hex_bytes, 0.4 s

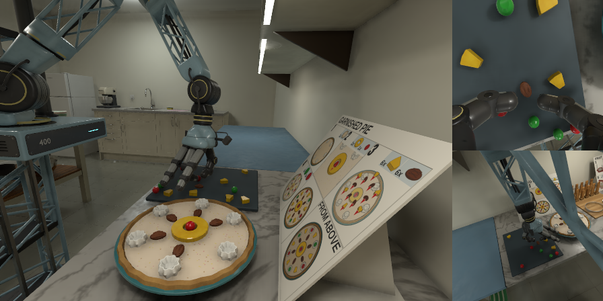R -81 261 623, -5 99 -9, -50 -11 -86, 25, tips 0 -26 158, 30 124 157, 0 23 160, -30 123 159. Camera 305, 1 25 97, 100 -3 0

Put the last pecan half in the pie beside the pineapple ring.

7F97F58287FB7FA840D54800800800800800800800800800800800800
